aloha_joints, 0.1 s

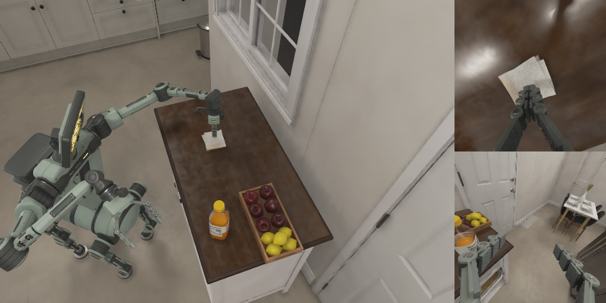R joints 134 43 -94 104 -113 92 72, 628 -223 1209, 84 -27 -47, -31 -95 0, 100. L joints 100 60 -75 75 89 -113 40, 575 437 955, 1 -1 -100, -40 92 -1, 0. Torso joints 268. Camera 1017 -537 2226, -21 56 -80, 93 37 1
[1.737, 1.042, -1.309, 1.314, 1.560, -1.971, 0.690, 0.00, 2.340, 0.756, -1.644, 1.810, -1.977, 1.604, 1.255, 0.86, 0.268]

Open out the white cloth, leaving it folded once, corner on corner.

[1.762, 1.119, -1.323, 1.294, 1.590, -1.939, 0.790, 0.33, 2.340, 0.758, -1.643, 1.811, -1.976, 1.604, 1.253, 0.86, 0.268]
